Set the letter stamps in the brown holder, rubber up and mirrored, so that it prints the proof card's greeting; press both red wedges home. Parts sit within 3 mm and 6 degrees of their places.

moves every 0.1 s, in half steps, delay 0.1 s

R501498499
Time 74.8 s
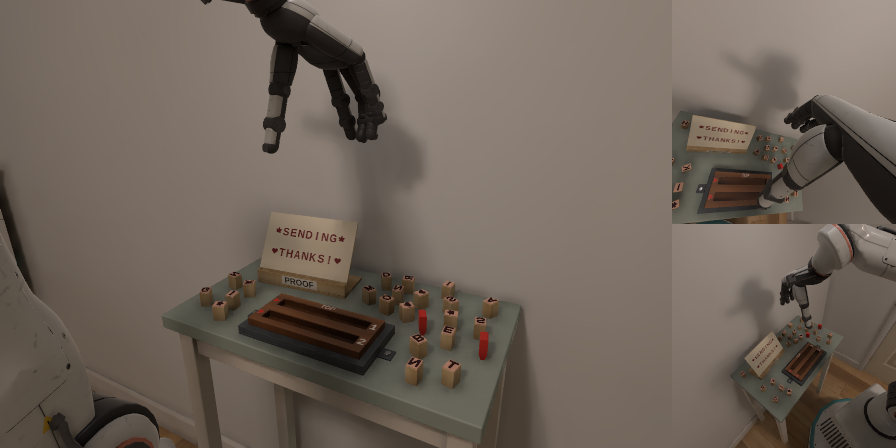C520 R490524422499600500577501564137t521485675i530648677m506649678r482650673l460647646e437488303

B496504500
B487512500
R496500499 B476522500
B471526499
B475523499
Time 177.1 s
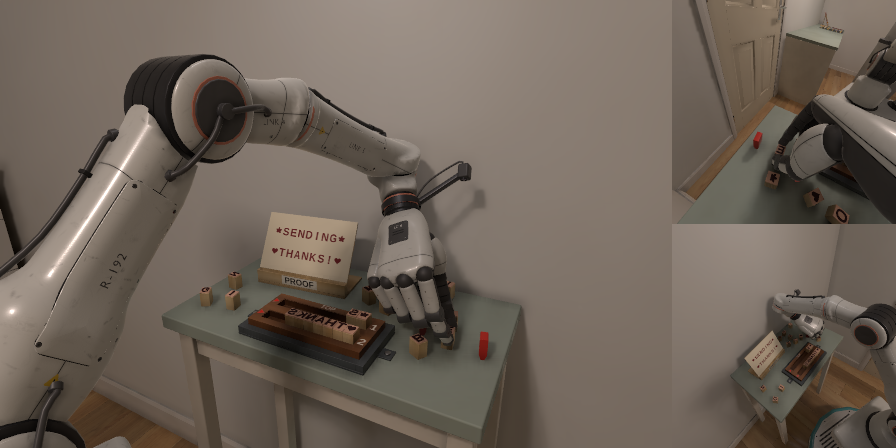C520 R539595398538591484462500407006t522547677i522586678m509563597r486558587l469557578e462508364

R494446497501490499500m500500496r500501496l501501497
R490430499503478500500m500500496r499501496l500501497
R480424501503460500500m500500496l500501497
R472434501501446499500m500501496r499501497
R469456501501440499500
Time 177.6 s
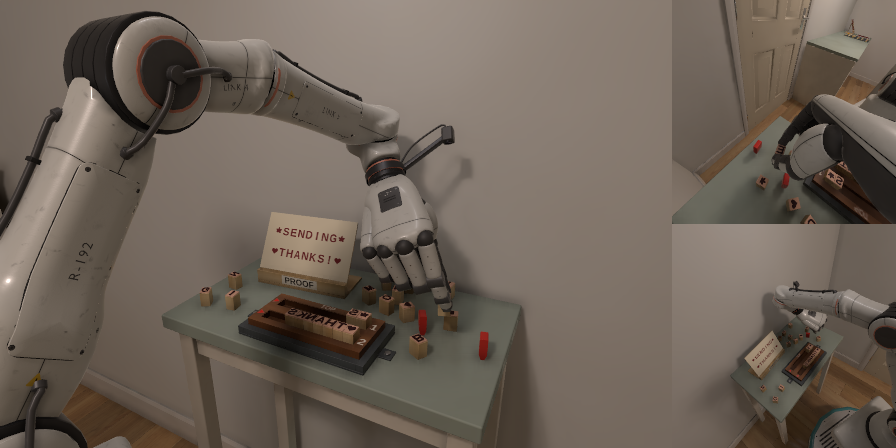C520 R537580399540591495485502401006t521548677i523586678m509563591r486559581l469559574e454500356

R468476502503434500500r500502498l500501499
R469490501504434501500
R467494499504434501500
R469496501504436501500
R470498502503434503500
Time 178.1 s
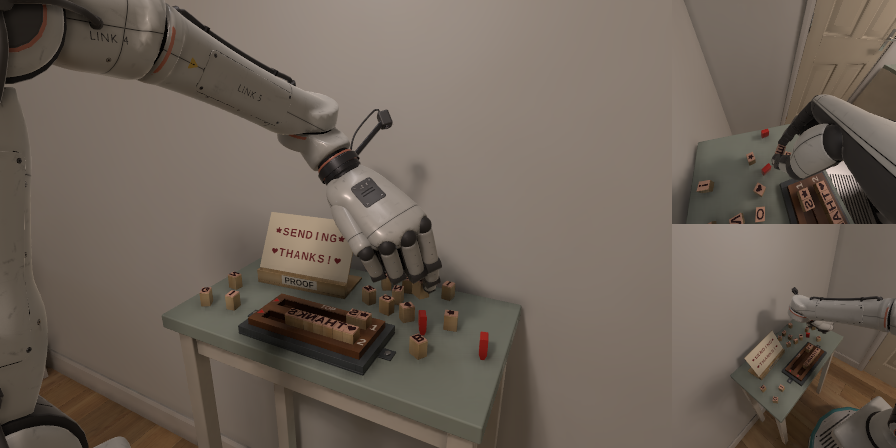C520 R528576401534591522546505411006t521548677i523586678m509564589r486560579l469560572e435488333

R473498502503434503500
R475496501504434504500
R475496501504434504500
R477496503503438503500
R480498503503444503500
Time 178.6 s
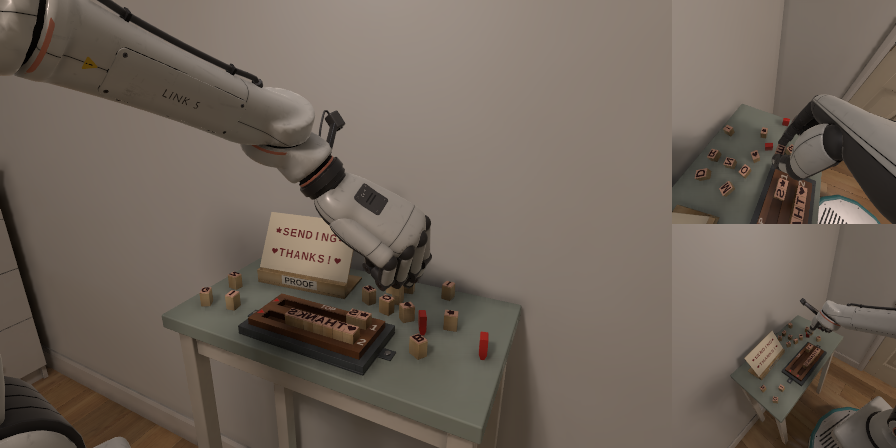C520 R519576404508591540592509461006t521548677i523586678m509564589r486560579l469560572e419487309

R483498503502448504500
R484496502500452503500
R489496503501458501500
R489498503503460503500
R489500503502460504500
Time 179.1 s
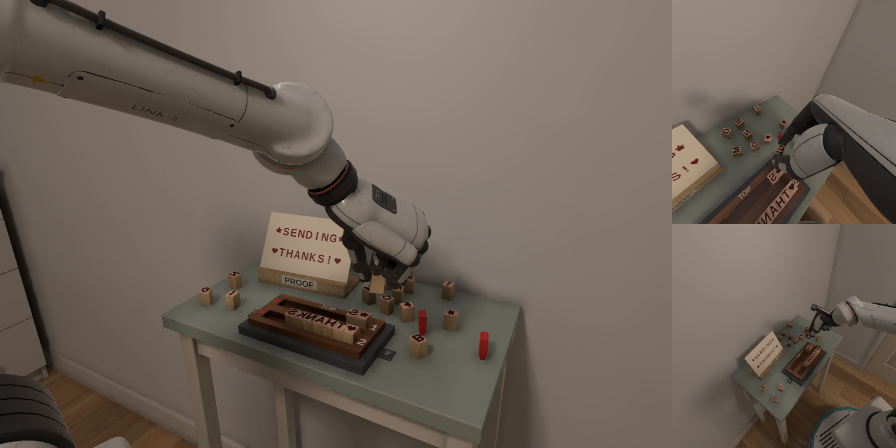C520 R513576405487591540599512505006t521548677i523586678m509564589r486560579l469560572e413488307

R487498505500460503500
R487498505500460503500
R487498507500458503500
R486500509500454506500
R482500510500450506500
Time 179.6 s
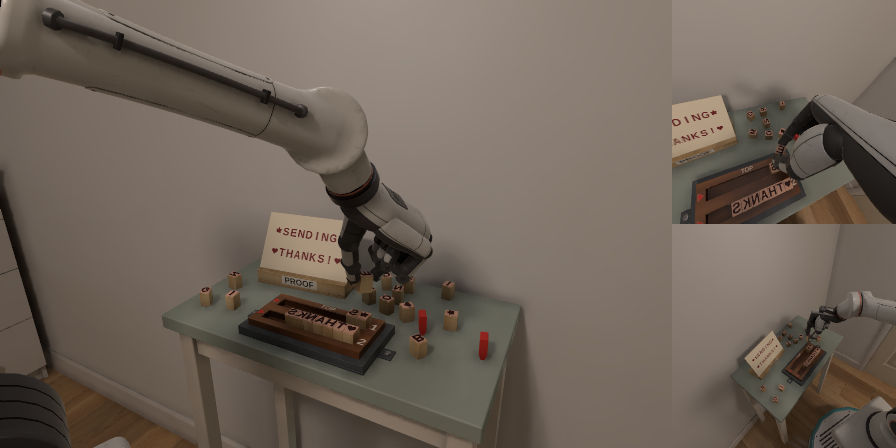C520 R508576406473591532591513540006t521548677i523586678m509564589r486560579l469560572e415487311

R481500512500446506500
R476502513499440504500
R476514513499440504500
R481528512499448507500t502511497
R486542509500464506500
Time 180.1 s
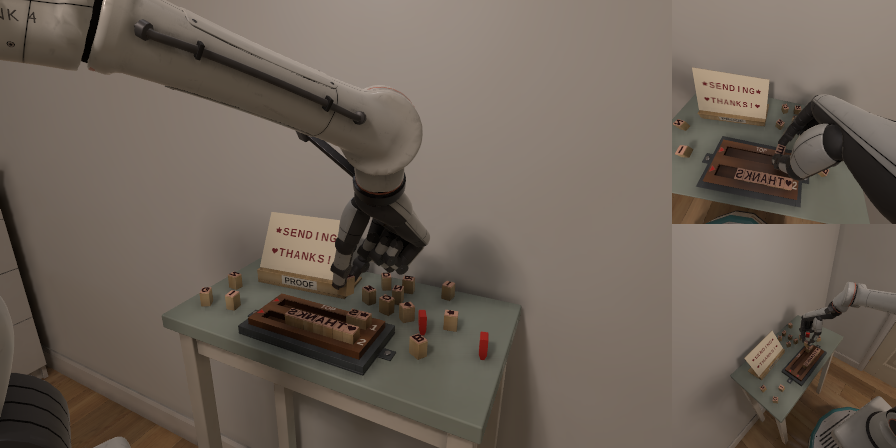C520 R501578409459591511557516580006t521548677i523586678m509564589r486560579l469560572e427486319

R490550505500480503500
R494542500500492503500
R499526499
R501510499
hold
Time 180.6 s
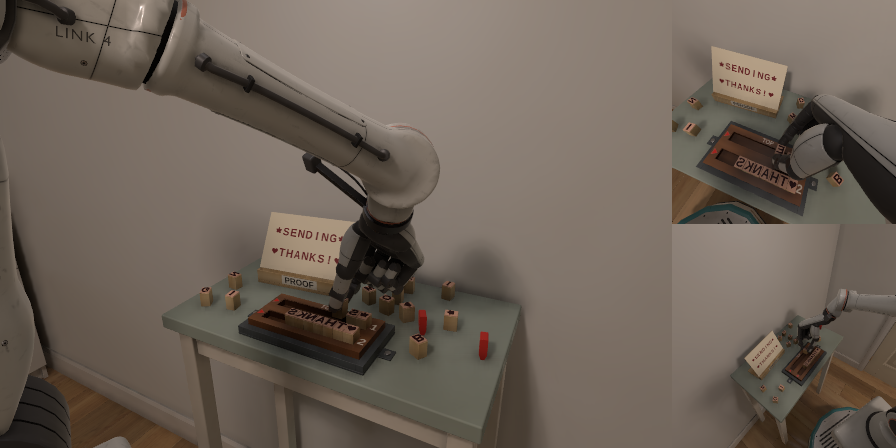C520 R499588409456590504545518587006t522548677i523586678m509564589r486560579l469560572e436487324

hold
hold
R499498499
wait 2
R501500499
R504502496501502501500
R507504496503504500500
R506506497
